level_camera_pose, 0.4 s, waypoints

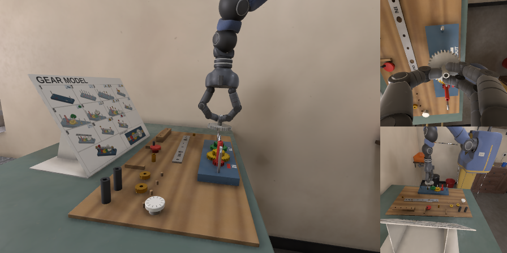R 110 130 644, 3 100 -1, 96 -3 -26, 1, tips 0 -13 158, 15 13 160, -15 8 160. Base. Camera 272, 1 24 97, 100 -6 0
R528532411503600499596497474001t500500500i500500500m500500500 B500500500

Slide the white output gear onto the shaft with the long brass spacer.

R528536416504600499595496470000t500503498i500496498m500499499
